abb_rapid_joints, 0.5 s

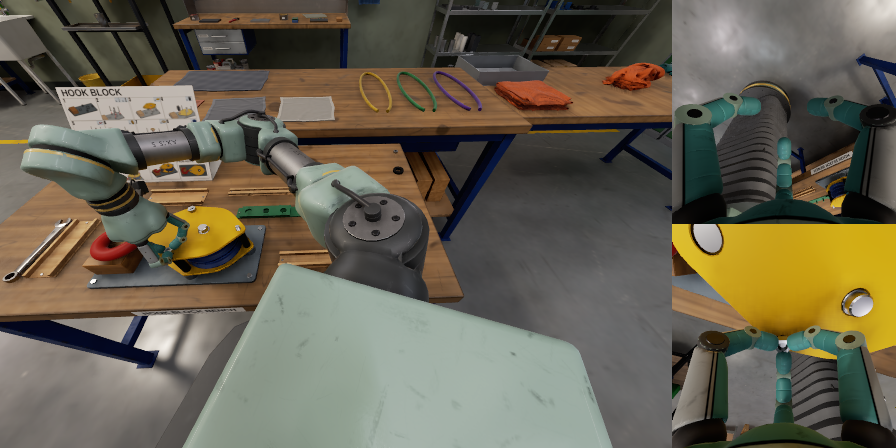R joints 79 44 -69 109 -142 132 4, 473 -223 933, 0 0 -100, -98 -18 0, 12, tips 0 -15 132, 12 5 132, -11 6 132. L joints 130 68 -114 105 -115 122 -1, 415 410 1054, 0 -1 -100, 100 9 0, 57, tips 0 36 138, 32 -18 138, -32 -18 138. Torso joints 322. Base. Head -73 50. Camera 47 -72 1352, 18 -61 -77, -96 -29 0
T_ROB_R: MoveAbsJ [78.9,43.9,-69.2,108.9,-142.3,132.1,4.1], vmax, fine, tool0;
T_ROB_R: g_MoveTo 11.8;
T_ROB_R: Set_thumb [0.0,-15.5,131.8];
T_ROB_R: Set_index [12.2,5.5,131.8];
T_ROB_R: Set_middle [-11.3,6.3,131.9];
T_ROB_L: MoveAbsJ [130.0,68.2,-114.3,105.5,-115.0,122.4,-1.4], vmax, fine, tool0;
T_ROB_L: g_MoveTo 56.9;
T_ROB_L: Set_thumb [0.0,36.3,137.9];
T_ROB_L: Set_index [31.8,-18.0,138.1];
T_ROB_L: Set_middle [-31.8,-17.9,137.7];
Set_torso [322.0];
Set_base [0.0,0.0,0.0];
Set_head [-73.0,50.1];

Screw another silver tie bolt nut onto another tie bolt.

T_ROB_R: MoveAbsJ [77.2,43.4,-67.4,108.2,-144.2,133.7,71.7], vmax, fine, tool0;
T_ROB_R: g_MoveTo 0.0;
T_ROB_R: Set_thumb [0.0,-11.2,129.5];
T_ROB_R: Set_index [4.3,0.7,126.5];
T_ROB_R: Set_middle [-3.9,2.2,127.2];
T_ROB_L: MoveAbsJ [129.9,68.2,-114.3,105.5,-115.0,122.2,-1.3], vmax, fine, tool0;
T_ROB_L: g_MoveTo 56.6;
T_ROB_L: Set_thumb [0.0,36.3,138.0];
T_ROB_L: Set_index [31.8,-18.1,138.2];
T_ROB_L: Set_middle [-32.4,-17.8,137.9];
Set_torso [323.0];
Set_base [-0.2,0.0,0.0];
Set_head [-72.9,50.1];
